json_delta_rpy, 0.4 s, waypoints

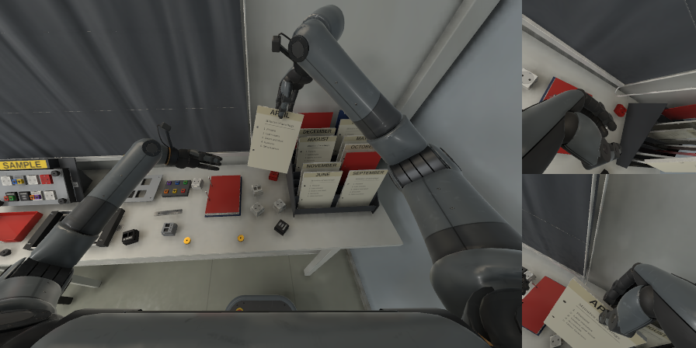R 623 -63 424, -33 22 -92, 94 6 -32, 0, tips 17 38 123, 24 55 125, 6 53 124, -13 52 121. L 575 162 257, -11 -98 -18, -68 -6 73, 19, tips 17 -29 124, 25 -64 125, 6 -64 125, -14 -65 121. Base. Head 0 50. Camera 127 0 722, 64 0 -77, 0 -100 0

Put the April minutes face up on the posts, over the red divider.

{"right": {"position": {"x": -22.6, "y": 33.8, "z": -62.0}, "rotation": {"roll": 2.8, "pitch": 5.5, "yaw": 0.1}, "thumb": {"thumb_x": 4.6, "thumb_y": 32.0, "thumb_z": -15.9}, "index": {"index_x": -2.0, "index_y": -19.1, "index_z": -9.0}, "middle": {"middle_x": 0.0, "middle_y": -7.8, "middle_z": -4.1}, "ring": {"ring_x": 0.8, "ring_y": -4.4, "ring_z": -2.0}}, "left": {"position": {"x": -8.8, "y": -53.5, "z": 39.7}, "rotation": {"roll": 2.2, "pitch": -18.5, "yaw": 0.8}, "grip": 0.19, "thumb": {"thumb_x": 0.1, "thumb_y": 0.0, "thumb_z": 0.0}, "index": {"index_x": -0.2, "index_y": -0.1, "index_z": 0.0}, "middle": {"middle_x": 0.0, "middle_y": -0.1, "middle_z": 0.0}, "ring": {"ring_x": 0.2, "ring_y": -0.1, "ring_z": 0.0}}, "base": {"forward": 0.0, "left": 0.0, "turn_left": 0.1}}
